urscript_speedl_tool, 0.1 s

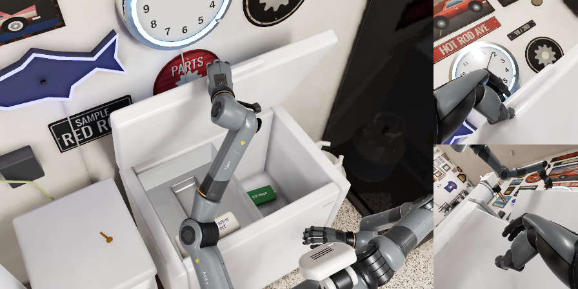R 371 1530 677, -80 59 8, -59 -81 6, 46, tips 16 15 124, 26 78 124, 6 78 124, -15 78 121. L 15 874 921, -10 73 68, 11 69 -72, 24, tips 17 -23 124, 25 -65 125, 6 -62 125, -14 -58 121. Camera 1599, 0 80 61, 100 0 0

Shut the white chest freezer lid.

speedl(in_tool([0.000, 0.000, 0.000, 0.00, 0.00, 0.00]), a=5) # right
rq_move(131) # right
set_thumb([0.000, 0.000, 0.000]) # right
set_index([0.000, 0.000, 0.000]) # right
set_middle([0.000, 0.000, 0.000]) # right
set_ring([0.000, 0.000, 0.000]) # right
speedl(in_tool([0.000, 0.000, 0.000, 0.00, 0.00, 0.00]), a=5) # left
rq_move(252) # left
set_thumb([0.000, 0.000, 0.000]) # left
set_index([0.000, 0.000, 0.000]) # left
set_middle([0.000, 0.000, 0.000]) # left
set_ring([0.000, 0.000, 0.000]) # left
